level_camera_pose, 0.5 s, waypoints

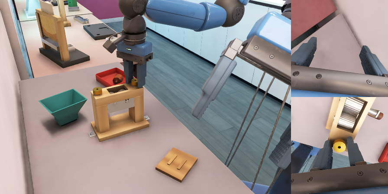R -34 351 685, 0 100 0, -84 0 55, 34. L 107 183 229, -50 81 -30, -85 -40 34, 94. Base. Camera 504, 0 51 86, 100 1 0
R492588421500600500416500555034 L527546307450581470415460534094 B500500500

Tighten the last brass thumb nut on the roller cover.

R491588421500600500400500503034
